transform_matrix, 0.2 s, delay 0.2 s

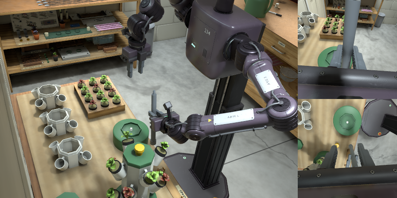R 440 1 412, 0 0 -100, -97 -24 0, 44. L 397 114 267, -2 -94 -33, -100 2 0, 20. Base. Camera 926 983 1138, -39 -68 -62, -89 44 8
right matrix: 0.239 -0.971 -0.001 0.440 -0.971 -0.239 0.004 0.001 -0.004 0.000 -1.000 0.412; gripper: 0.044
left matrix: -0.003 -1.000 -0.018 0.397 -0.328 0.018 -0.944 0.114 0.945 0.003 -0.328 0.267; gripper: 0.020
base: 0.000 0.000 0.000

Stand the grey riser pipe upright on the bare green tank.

right matrix: 0.238 -0.971 0.000 0.441 -0.971 -0.238 0.004 0.001 -0.004 -0.001 -1.000 0.411
left matrix: -0.005 -1.000 -0.020 0.425 -0.181 0.021 -0.983 0.068 0.983 -0.001 -0.181 0.267; gripper: 0.001
